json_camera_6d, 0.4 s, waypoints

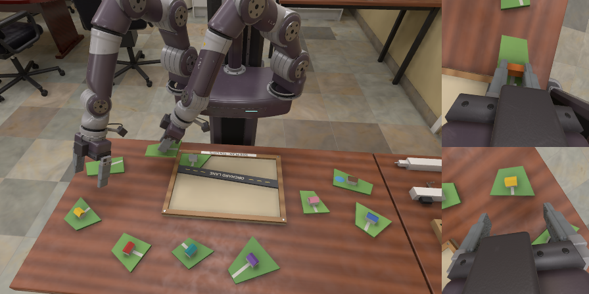R -385 83 775, -24 91 35, -86 -37 36, 94. L -191 -10 877, -53 57 63, 3 -73 69, 28. Base. Camera 725, -1 -69 -73
{"right": {"position": [-0.385, 0.083, 0.775], "rotation": [-0.451, 0.213, -0.867, -0.859, -0.367, 0.357], "gripper": 0.094}, "left": {"position": [-0.191, -0.010, 0.877], "rotation": [-0.847, -0.383, -0.369, 0.029, -0.726, 0.687], "gripper": 0.028}, "base": [0.000, 0.000, 0.000]}

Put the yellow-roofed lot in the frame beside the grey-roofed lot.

{"right": {"position": [-0.382, 0.119, 0.768], "rotation": [-0.679, 0.038, -0.733, -0.620, -0.565, 0.545], "gripper": 0.044}, "left": {"position": [-0.086, 0.028, 0.840], "rotation": [-0.756, -0.101, -0.647, -0.439, -0.655, 0.615], "gripper": 0.000}, "base": [0.000, 0.000, 0.000]}
